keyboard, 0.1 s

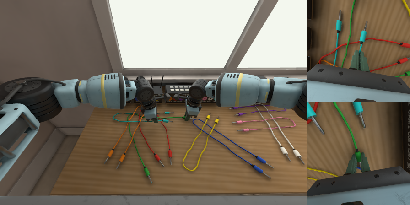R 190 491 358, -4 100 0, 12 0 99, 13. L 11 457 318, 25 97 1, 1 1 -100, 4. Base. Head 0 46. Camera 504, 0 72 70, 100 0 0

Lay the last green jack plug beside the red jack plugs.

R> a2 r10 s7 e1 x13 L> a5 r1 s16 e5 x4
